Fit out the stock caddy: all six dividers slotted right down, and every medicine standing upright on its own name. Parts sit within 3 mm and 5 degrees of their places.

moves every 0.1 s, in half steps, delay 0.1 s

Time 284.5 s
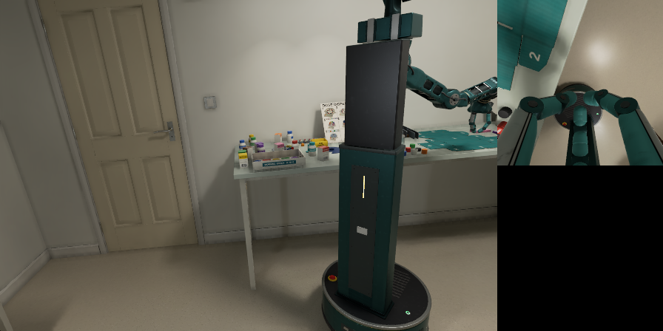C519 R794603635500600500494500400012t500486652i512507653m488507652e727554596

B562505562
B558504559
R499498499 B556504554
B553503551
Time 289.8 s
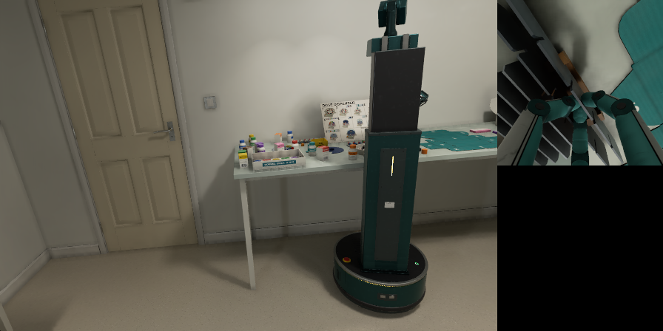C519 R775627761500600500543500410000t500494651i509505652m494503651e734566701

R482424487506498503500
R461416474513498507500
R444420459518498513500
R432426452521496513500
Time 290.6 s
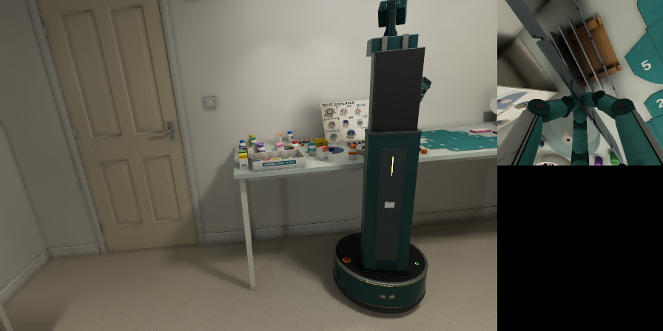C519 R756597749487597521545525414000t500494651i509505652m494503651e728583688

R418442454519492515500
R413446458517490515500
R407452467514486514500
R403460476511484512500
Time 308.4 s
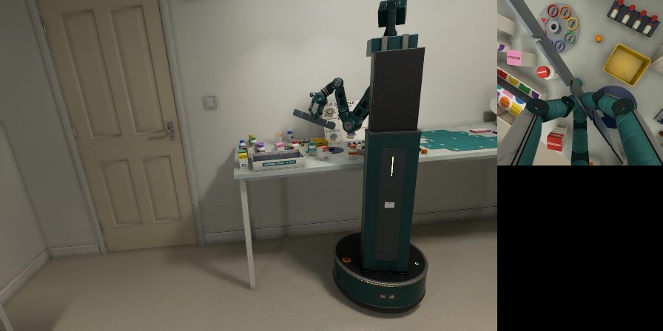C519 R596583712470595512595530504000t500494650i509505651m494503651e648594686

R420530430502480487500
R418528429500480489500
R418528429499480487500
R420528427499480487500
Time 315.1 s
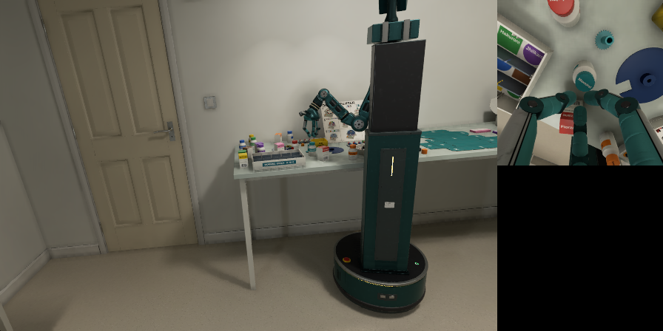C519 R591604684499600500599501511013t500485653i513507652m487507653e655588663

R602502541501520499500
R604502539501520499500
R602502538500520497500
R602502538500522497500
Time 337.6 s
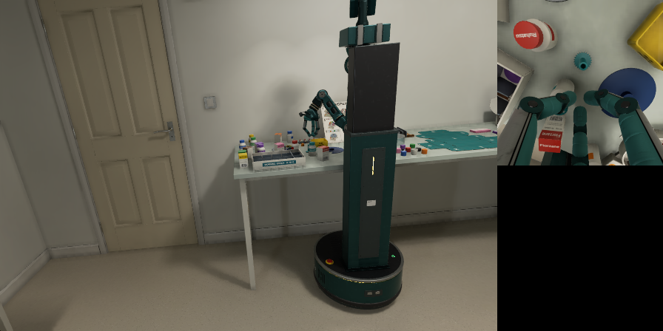C519 R593607700500600500599500510013t500485653i513507653m487507652e643593664

R571492554501538499500
R572494553501538499500
R568494548501536499500
R564494544501536499500
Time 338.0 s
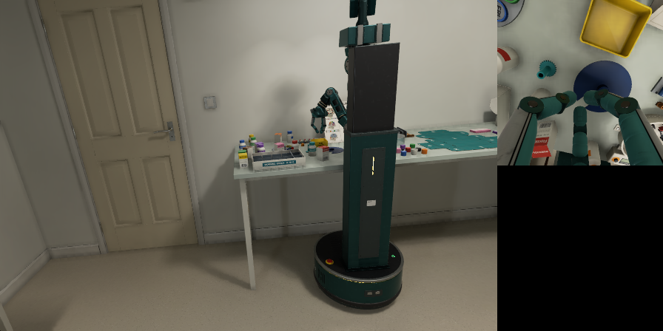C519 R608605711500600500598500482013t500485653i513507653m487507652e644593664

R560494540501538499500
R557494537501538499500
R556496535501538499500
R556496535501536499500
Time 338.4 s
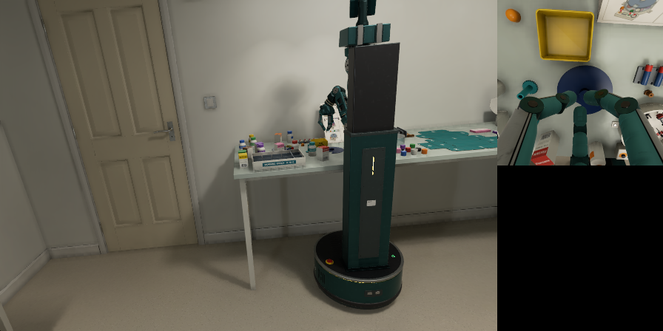C519 R621604720499600500589501455013t500485653i513507653m487507652e645593666

R564494538499536499500
R573494541499538499500
R580492543501538499500
R582492543501536499500
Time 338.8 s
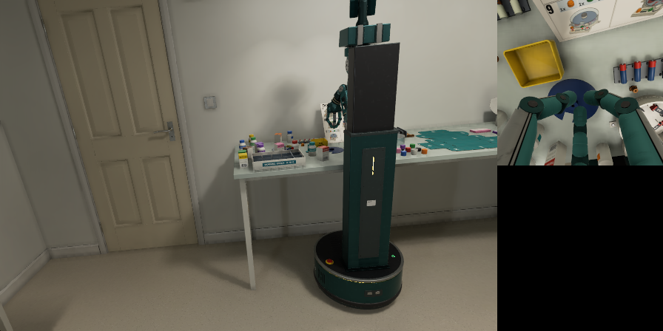C519 R635603728499600499573500432013t500485653i513507653m487507652e646593670

R589492545501534499500
R595492545500532497500
R599492544500532497500
R599492541501532499500
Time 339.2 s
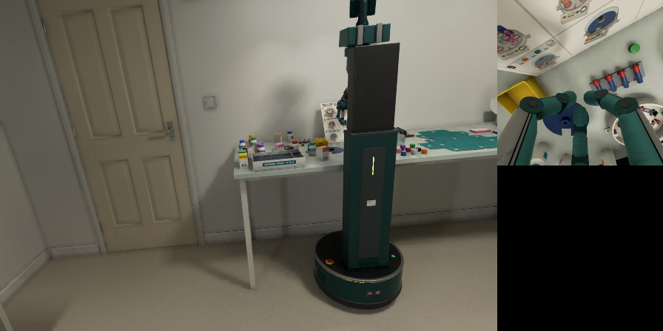C519 R655601738500600500554500416013t500485653i513507653m487507652e651591679

R601492539501532499500
R602490538501534499500
R602490535500534500500
R602492532499532499500
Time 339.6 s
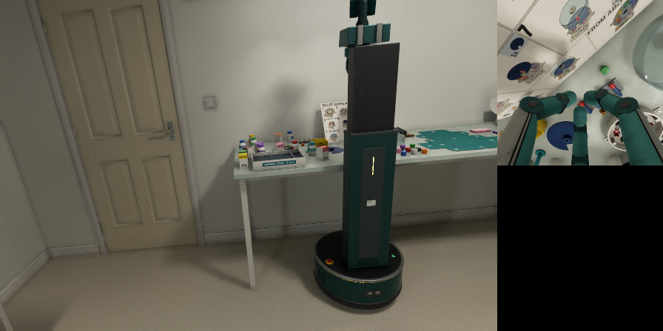C519 R677599747499600500531500405013t500485653i513507653m487507652e659588687

R604492531500532497500
R603492529501532499500
R604492528501532499500
R607492525500532497500
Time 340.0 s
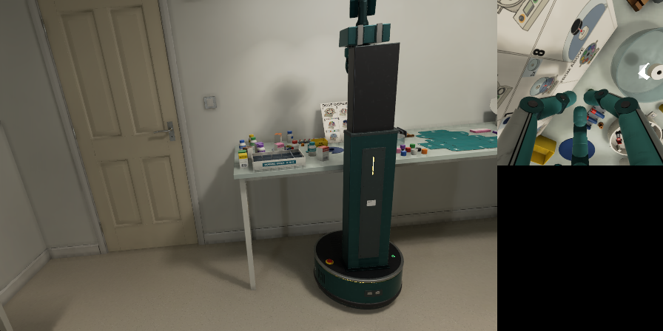C519 R700597754499600500507500400013t500485653i513507653m487507652e670582695

R607494523500532497500
R606500521501532499500
R604506520501532499500
R604514517501532499500
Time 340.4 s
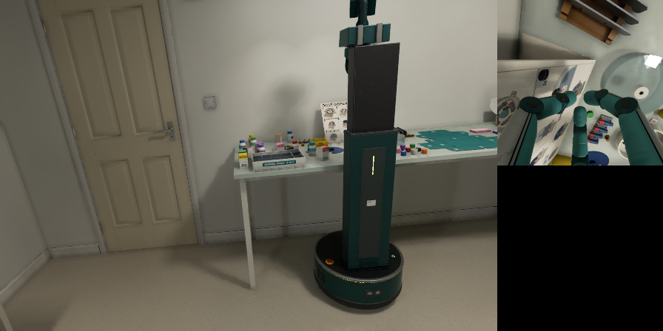C519 R723597759499600500483499401013t500485653i513507653m487507652e681575700

R602528514501534499500
R597542512500534497500
R582562511500532497500
R563576509501530499500
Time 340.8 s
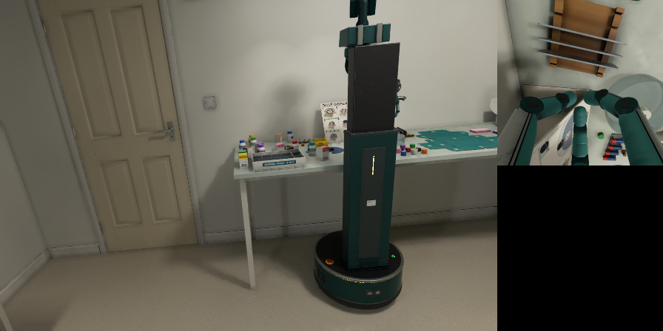C519 R745604762499600499459499409013t500485653i513507653m487507652e691567703

R538576505503526497500
R517562503502520496500
R501538501500510497500
hold
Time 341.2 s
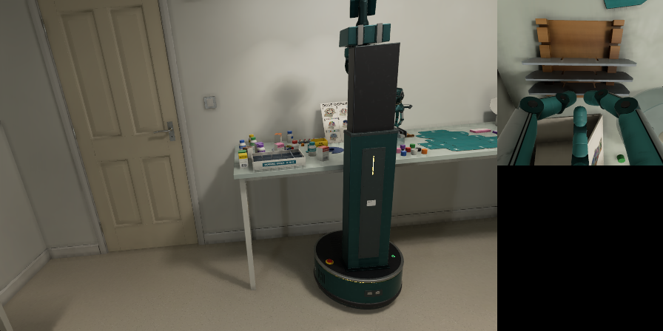C519 R752618763500600500444500417013t500485653i513507653m487507652e694564704

hold
R499500501
R499502501
R500510500
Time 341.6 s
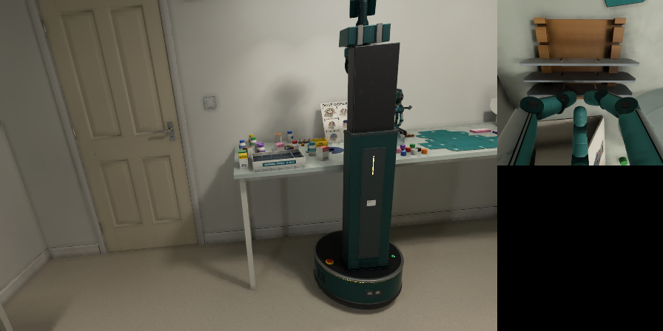C519 R752619763500600500444500417013t500485653i513507653m487507652e693564704

R500520500
R500532500
R500538500t500503500i497498500m501499501
R500528500t500505500i495497500m503498501
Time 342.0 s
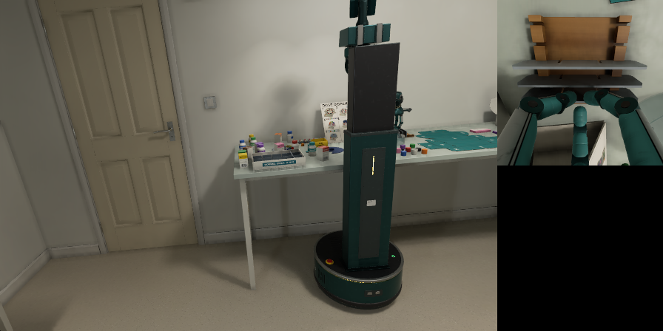C519 R752624763500600500444500417013t500485653i513507653m487507652e693564704

R500512500t500505500m504498500
Rt500505500i495497500m505497500
R500500500t500505500i497498500m501499500
Rt500505497i493496496m507496496
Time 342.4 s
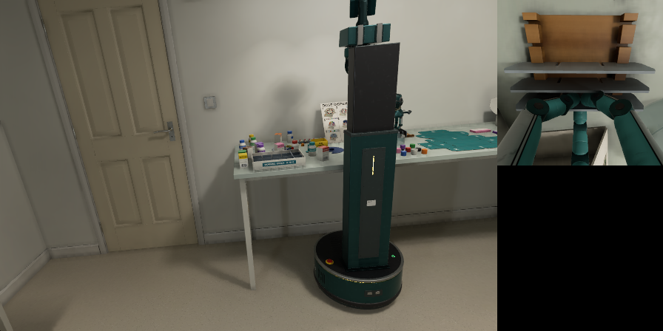C519 R752627763500600500444500417004t500491653i508505653m489506654e693564704

Rt500515491i481489486m520488486
Rt500523483i470483474m531482474
Rt500526481i468482470m534481470
R500494500t500525482
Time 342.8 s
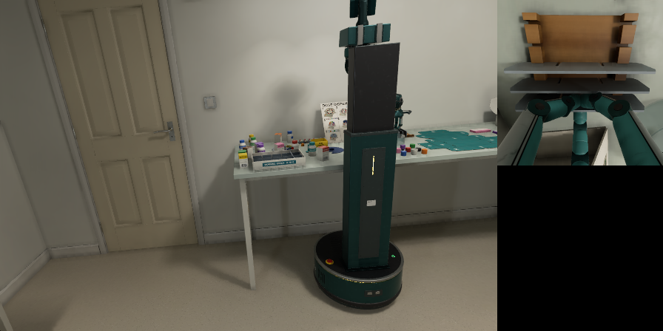C519 R752627764500600500444500417000t500494651i506503652m491505652e693564704

R499472499
R497446497
R489424483501496501500
R480410467503490503500
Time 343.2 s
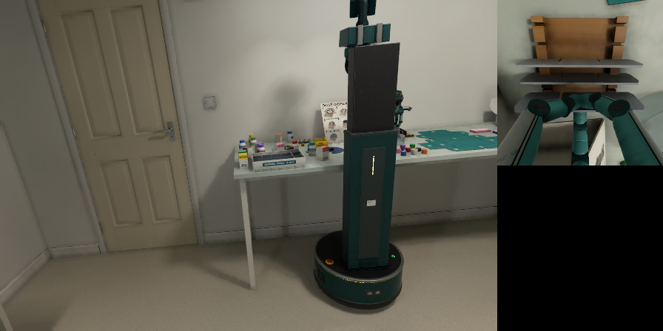C519 R752619763500600500444500417000t500494651i505503651m491505652e693565704

R466414447504482502500
R456424434504476502500
R447438427506472503500
R440446425507470504500
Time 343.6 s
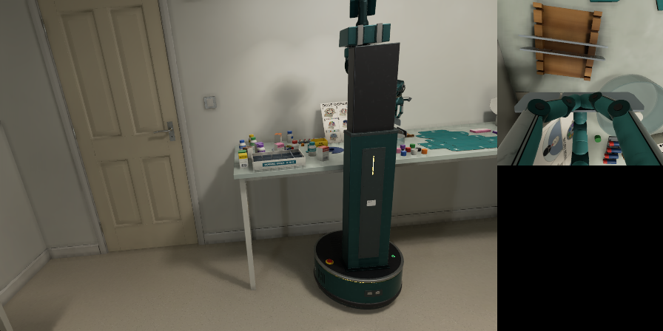C519 R744601751500600504456504410000t500494651i505503651m491505652e690571697

R433456426508468503500
R424466429508466500500
R415478434510466499500
R407490442513466499500
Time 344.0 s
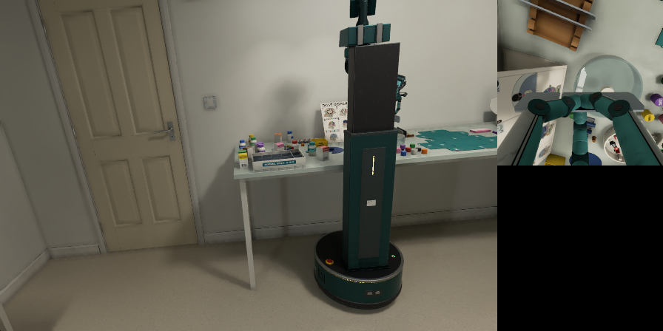C519 R729592736498599511479510403000t500494651i505503651m491505652e685579687

R401504456513466499500
R396516469514466498500
R394526482516466496500
R393532492514468495500
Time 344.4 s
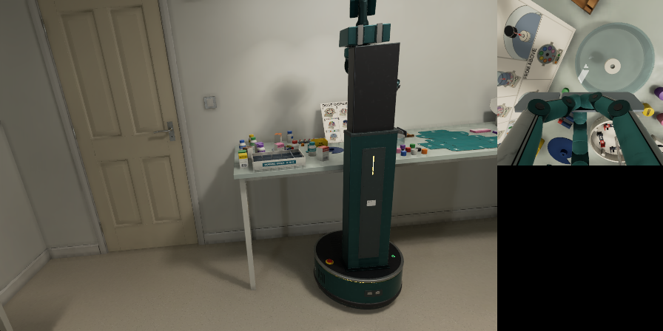C519 R708594727498598521503521402000t500494651i505503651m491505652e672587676

R392534500513470493500
R395536506513472493500
R398536512512470492500
R396534516512470492500
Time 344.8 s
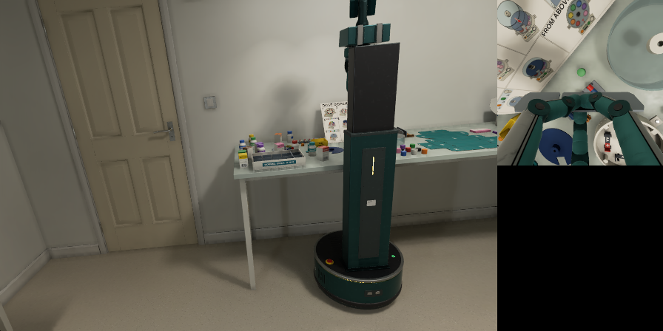C519 R685601727498595530526529408000t500494651i505503651m491505652e652593665

R396530519510468490500
R396526521507468490500
R396522521507466490500
R396518521506464489500
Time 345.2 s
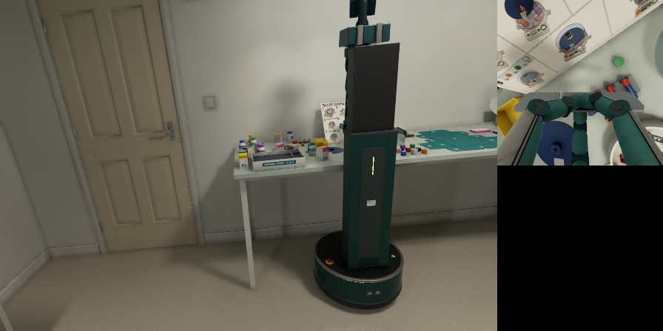C519 R662607731497594535549532419000t500494651i505503651m491505652e639592653

R396514519504464490500
R396510516503464492500
R396506510504464493500
R395502503504464493500
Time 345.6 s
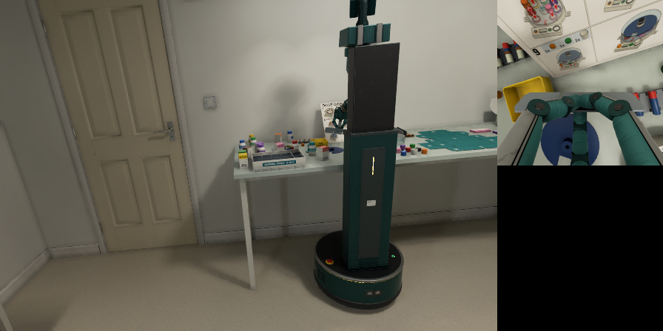C519 R640610734495593537572529437000t500494651i505503651m491505652e641591644

R393500494504464493500
R391498487504464493500
R394492482504464493500
R396486478504462493500
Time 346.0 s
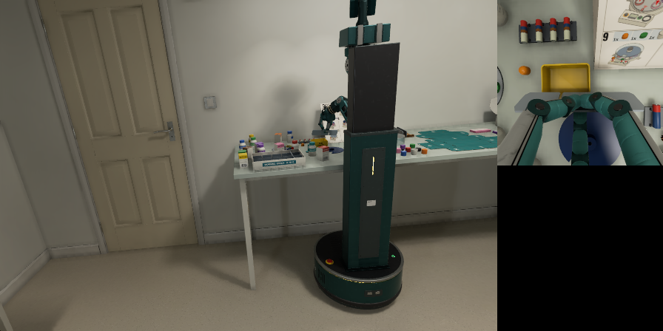C519 R617610732491592538587525459000t500494651i505503651m491505652e648592644

R397478473502462493500
R400474471499464490500
R406470471497464489500
R412466471495464489500
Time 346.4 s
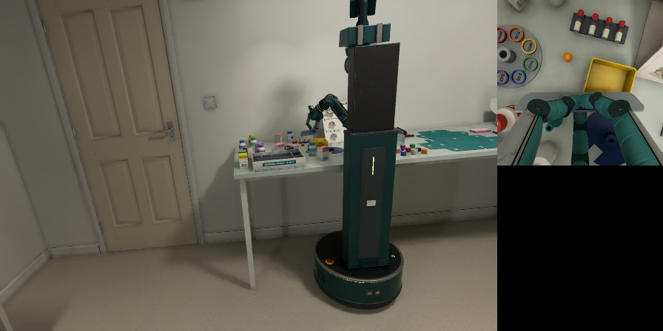C519 R595605725488592537597519485000t500494651i505503651m491505652e650593654

R415466468492466488500
R420470465490466487500
R427474459490466487500
R430478453492466488500
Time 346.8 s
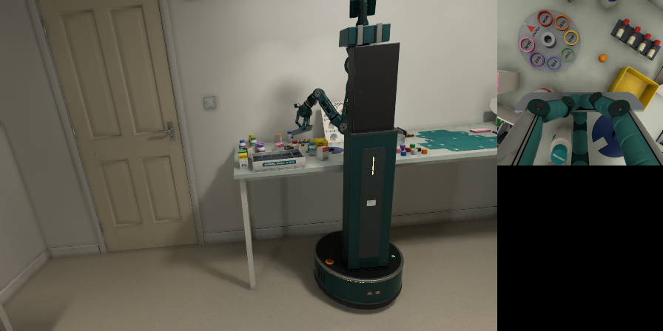C519 R577599718489595529599509510000t500494651i505503651m491505652e637592669

R435486446492466488500
R439496439492464488500
R444504432492464488500
R447510427490464490500
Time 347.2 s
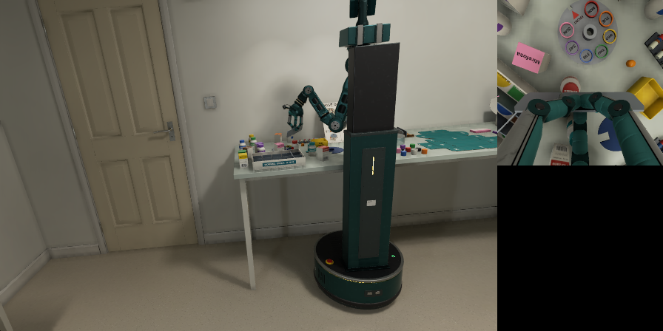C519 R564597705492597521594500535000t500494651i505503651m491505652e624589675

R450516424492464491500
R452518424492466491500
R455522421492466491500
R457522423490464493500
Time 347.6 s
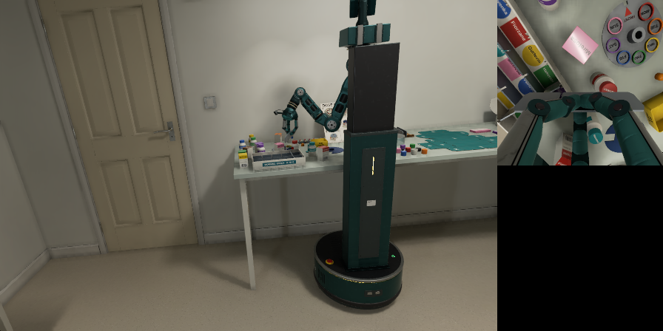C519 R553600688495599514581496558000t500494651i505503651m491505652e617587673

R457524425490464493500
R457524428489464494500
R458526430489464494500
R459528434490466496500
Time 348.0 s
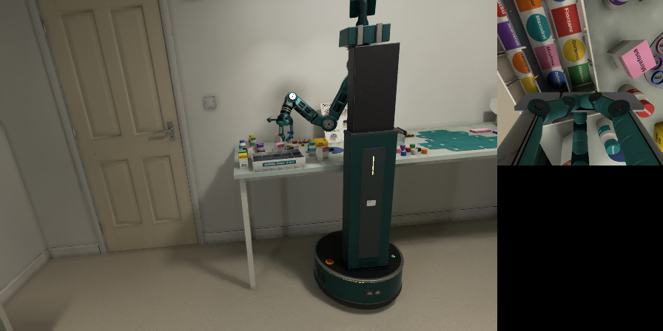C519 R544606671498600506562496578000t500494651i505503651m491505652e610585670

R467534445492472497500
R478534463493480498500
R489522483
R496506496
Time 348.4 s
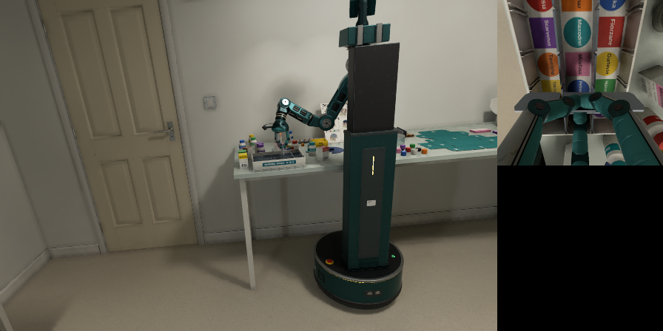C519 R538613660501600501547499588000t500494651i505503651m491505652e605583667

R500500500499500501500
hold
hold
R500506500
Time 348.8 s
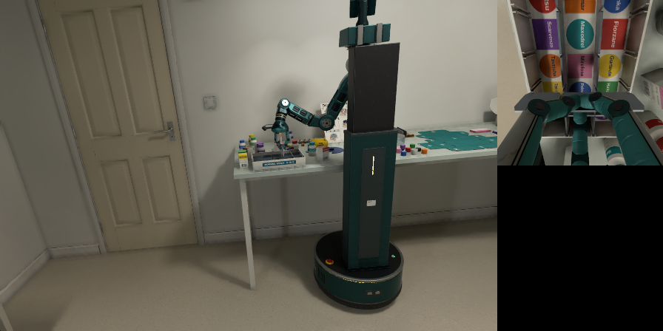C519 R538613660500600500546500589000t500494651i505503651m491505652e605583667

R499514501500498500500
R500520503
R500522503
R500530500
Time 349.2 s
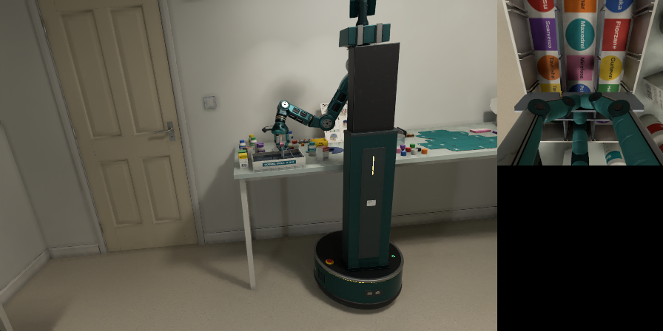C519 R538616660500600500546500589000t500494651i505503651m491505652e606583667

R501536499
R501538499
R500536500
R500530500
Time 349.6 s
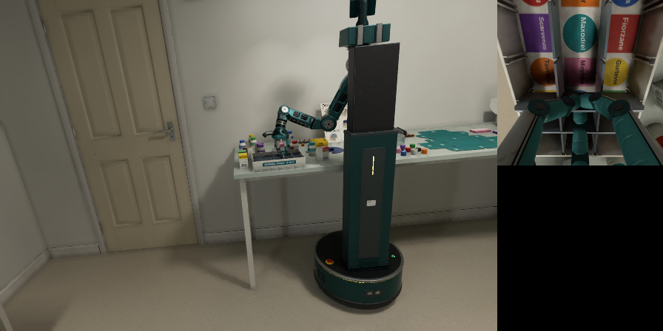C519 R538624660500600500546500589000t500494651i505503651m491505652e608584667

R500522500
hold
R501506501
hold
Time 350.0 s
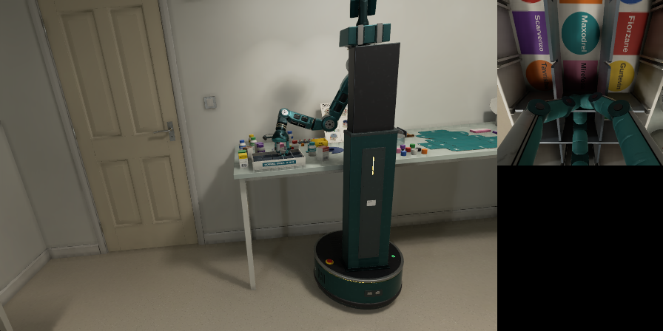C519 R538627660500600500546500589000t500494651i505503651m491505652e609585666

hold
R501504501t500522485i472484475m530483475
Rt500510493i485491488m518490488
Rt500497500i501500499m503498498
R501502501t500492501i507504501m497502500
Ri508505501m497502500
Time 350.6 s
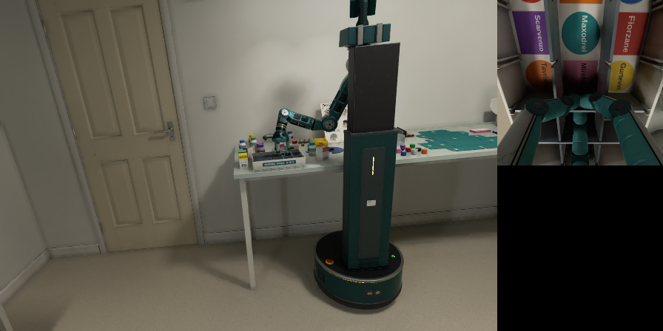C519 R538627660500600500546500589002t500491651i506503651m490506652e609585666

Ri509505502m497502500
R501498504t500498501i509505503
R500480506i510506503m500500501
R501458507i510506504
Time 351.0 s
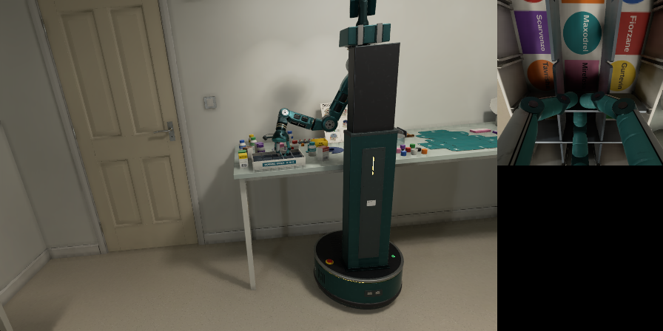C519 R538626660500600500545500589009t500487652i509505651m487508652e610585666

R504452507500504500500i505503502
R510458510500508500500i498499500
R521468519501514499500i496498499
R533474532503520497500
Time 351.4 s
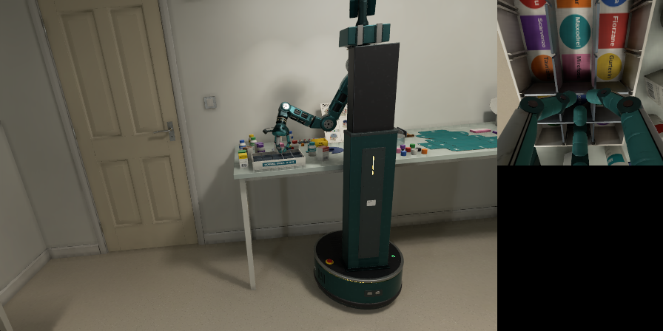C519 R539617662500600500549500587015t500485653i515509653m487507653e608584667

R548478548503528497500
R559480560503534497500
R563482564506538497500
R564484561506538497500
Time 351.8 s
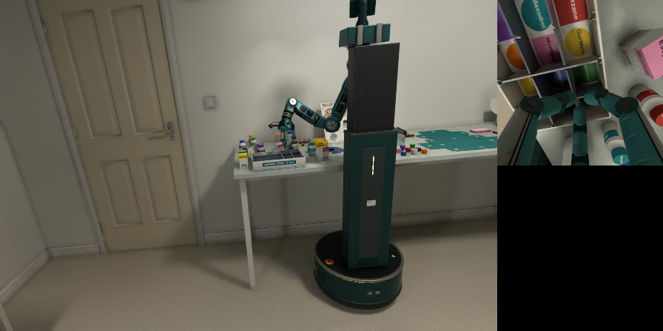C519 R550612673502600502567497574013t500485653i513507653m487507653e615587669

R565484560506538497500
R566486561507538496500
R571488560507538496500
R574492557507536499500
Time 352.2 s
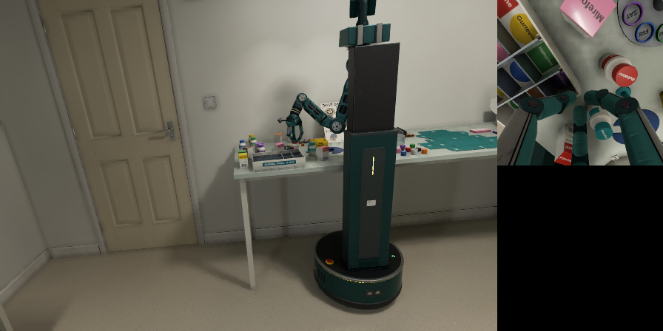C519 R564609687504600506585493552013t500485653i513507653m487507653e624590670

R576498554507536499500
R579506549507538499500
R581512544507538499500
R584518542507538502500
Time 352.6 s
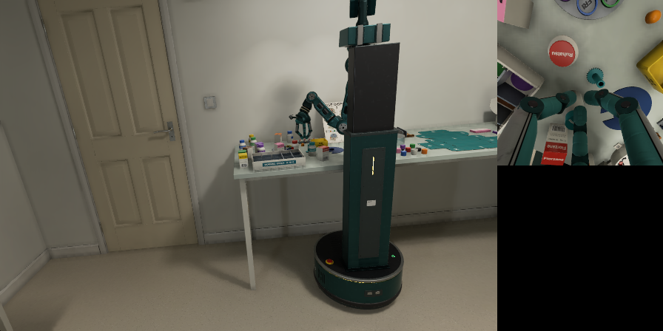C519 R581609698506599509596492525013t500485653i513507653m487507653e634592669

R588524538507538502500
R590528533507536502500
R591528532507536502500
R590526531506538503500
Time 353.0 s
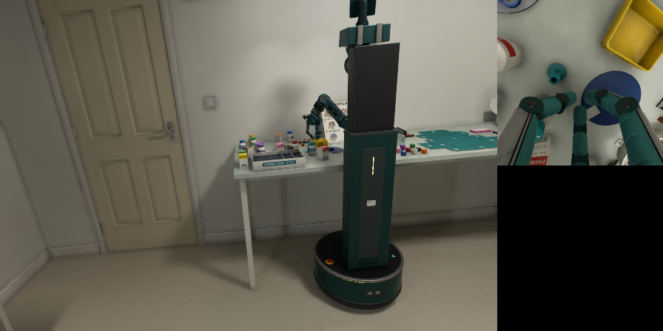C519 R600615707507599511600493497013t500485653i513507653m487507653e647593659

R591522529506538503500
R593516531506538503500
R594510532504538502500
R594504532504538502500
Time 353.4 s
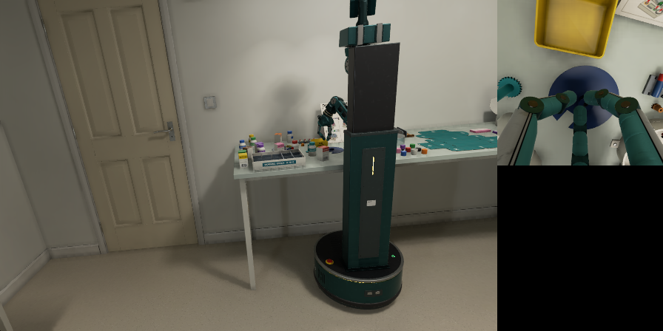C519 R620619714507599512595497468013t500485653i513507653m487507653e651592647

R595498534504536502500
R597494535503538503500
R598490536501538501500
R597486538500538503500
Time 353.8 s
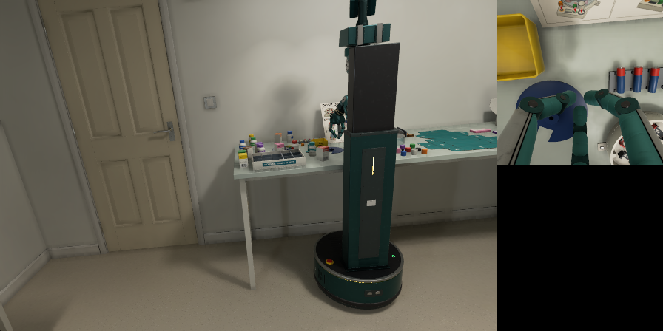C519 R641618721508599511582500443013t500485653i513507653m487507653e645592645

R598482542500538503500
R598478545497538503500
R599476544497536503500
R599476544497536503500
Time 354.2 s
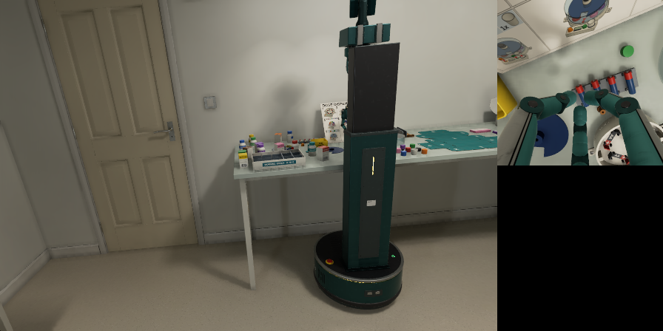C519 R662614730507599508563502422013t500485653i513507653m487507653e645593659

R601478542496538501500
R601478539496538501500
R601480537497538503500
R602484532498538504500
